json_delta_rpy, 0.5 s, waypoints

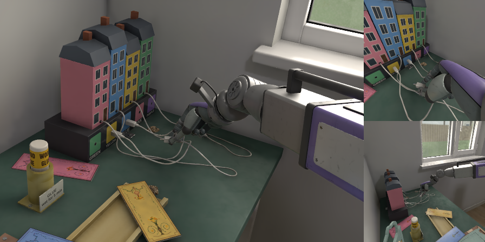R 660 -367 65, 46 35 -82, 51 -86 -8, 0, tips 15 40 122, 16 62 122, 7 32 72, -8 28 66, -17 31 57. Base. Camera 268 383 551, 40 -79 -46, -86 -50 11

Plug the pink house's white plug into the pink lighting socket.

{"arm": {"position": {"x": 62.4, "y": -89.2, "z": -7.6}, "rotation": {"roll": -0.4, "pitch": 0.3, "yaw": -22.9}, "thumb": {"thumb_x": 2.1, "thumb_y": 22.6, "thumb_z": -10.3}, "index": {"index_x": 3.1, "index_y": -20.9, "index_z": -7.0}, "middle": {"middle_x": 0.0, "middle_y": -0.5, "middle_z": -1.7}, "ring": {"ring_x": 0.0, "ring_y": 0.9, "ring_z": -1.8}, "little": {"little_x": 0.4, "little_y": 0.1, "little_z": 0.5}}}
